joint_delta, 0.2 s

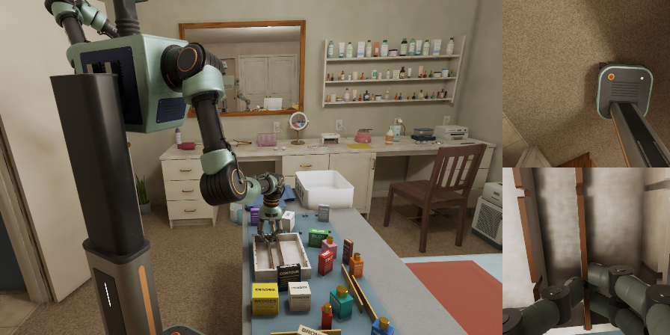R joints -21 21 99 23 -79 -119, 287 -330 52, -3 6 -100, -52 85 7, 0, tips 0 -8 144, 12 6 146, -12 6 146. L joints -4 145 128 -43 56 -65, 374 322 542, 0 0 -100, 0 -100 0, 126, tips 0 75 145, 12 -74 147, -12 -74 147. Torso joints 922. Base. Camera -533 -736 633, 83 48 -30, 49 -87 -3

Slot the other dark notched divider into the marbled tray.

R503498496497499499500t500529481i500474485m500474485 B500500500
